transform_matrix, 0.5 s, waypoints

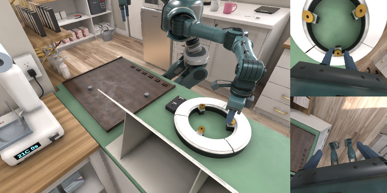R 415 -28 233, 0 0 -100, 0 -100 0, 110. L -124 739 68, 0 1 -100, -47 -88 -1, 36. Base. Camera 130 1200 559, 11 -75 -65, -99 -11 -5
right matrix: 1.000 -0.001 0.000 0.415 -0.001 -1.000 0.001 -0.028 0.000 -0.001 -1.000 0.233; gripper: 0.110
left matrix: 0.884 -0.467 -0.002 -0.124 -0.467 -0.884 0.008 0.739 -0.005 -0.006 -1.000 0.068; gripper: 0.036
base: 0.000 0.000 0.000

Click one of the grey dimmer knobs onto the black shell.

right matrix: 1.000 0.000 0.000 0.416 0.000 -1.000 0.001 -0.028 0.000 -0.001 -1.000 0.233
left matrix: 0.937 -0.349 0.004 0.039 -0.349 -0.937 0.004 0.658 0.002 -0.005 -1.000 0.076
